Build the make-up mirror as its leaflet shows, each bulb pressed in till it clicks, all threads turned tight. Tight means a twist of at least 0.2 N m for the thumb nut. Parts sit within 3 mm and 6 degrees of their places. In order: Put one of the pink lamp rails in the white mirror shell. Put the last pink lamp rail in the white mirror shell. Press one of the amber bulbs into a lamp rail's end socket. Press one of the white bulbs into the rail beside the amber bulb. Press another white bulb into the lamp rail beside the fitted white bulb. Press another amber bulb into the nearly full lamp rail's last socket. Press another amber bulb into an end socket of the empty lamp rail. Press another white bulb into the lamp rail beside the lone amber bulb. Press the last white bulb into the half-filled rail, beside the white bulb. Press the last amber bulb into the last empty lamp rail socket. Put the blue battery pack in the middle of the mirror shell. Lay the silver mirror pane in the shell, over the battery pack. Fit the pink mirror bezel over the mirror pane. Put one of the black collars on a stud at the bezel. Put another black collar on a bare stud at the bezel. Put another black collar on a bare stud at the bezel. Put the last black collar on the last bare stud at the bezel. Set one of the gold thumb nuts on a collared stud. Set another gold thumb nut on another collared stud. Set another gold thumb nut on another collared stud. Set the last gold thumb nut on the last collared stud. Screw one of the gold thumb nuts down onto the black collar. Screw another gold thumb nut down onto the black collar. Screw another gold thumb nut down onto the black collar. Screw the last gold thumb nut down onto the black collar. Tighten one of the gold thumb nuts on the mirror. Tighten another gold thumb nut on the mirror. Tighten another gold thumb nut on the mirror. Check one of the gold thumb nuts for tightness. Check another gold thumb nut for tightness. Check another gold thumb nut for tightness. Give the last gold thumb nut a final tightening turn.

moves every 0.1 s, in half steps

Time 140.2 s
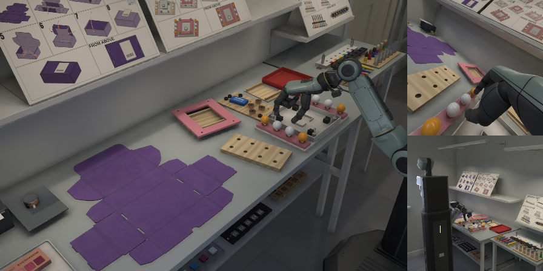C535 R566687550471596499412473539027t520524648i520588650m508553590r487548580e657695494

R476500538496536501500
R474500538496538501500
R474500540494538501500
R474500540494536501500
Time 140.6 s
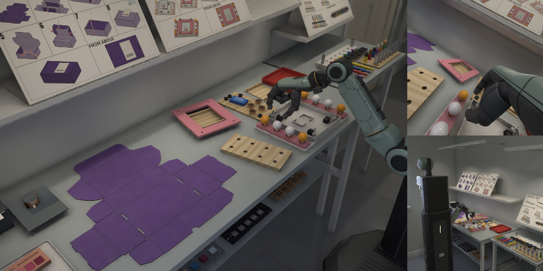C535 R560687559470596502426476563027t520524648i520588650m508553590r487548580e653694496

R476502540494536499500
R476500538496536499500
R474500538496536501500
R474500540494538501500
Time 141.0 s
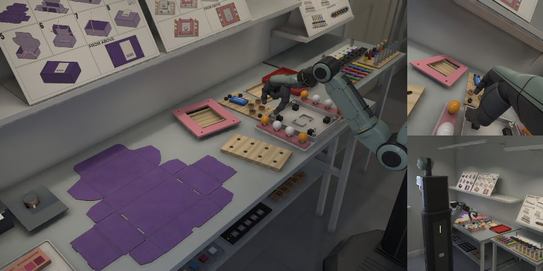C535 R555687568472596506446479582027t520524648i520588650m508553590r487548580e646692499

R476500540494538501500
R476500538494536499500
R474500538494536499500
R474500540494536499500
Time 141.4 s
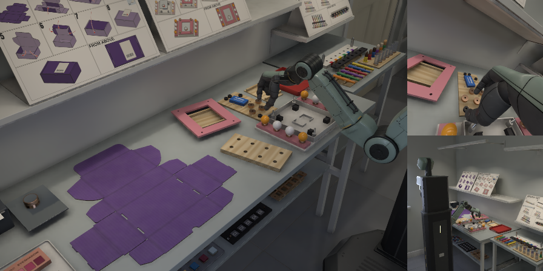C535 R549687576474596508471485595027t520524648i520588650m508553590r487548580e636688503

R476500540494536501500
R476498540496536501500
R474500538496536499500
R474498538494536499500
